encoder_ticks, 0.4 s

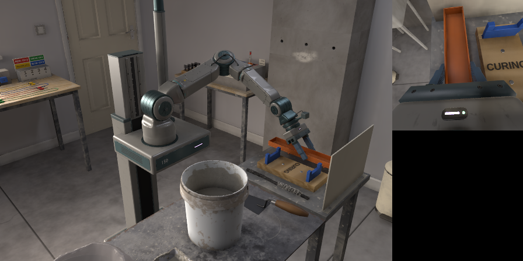R joints -85 68 -68 101 -98 -24 -15, 602 340 890, 67 -1 -74, -2 -100 0, 58. Torso joints 510. Base. Camera 1146 -819 1567, -65 63 -42, 70 71 -2
1080,2824,1269,3202,936,1771,1875,58,510,0,0,2048

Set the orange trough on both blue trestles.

1063,2770,1206,3225,877,1725,1877,52,509,0,0,2048
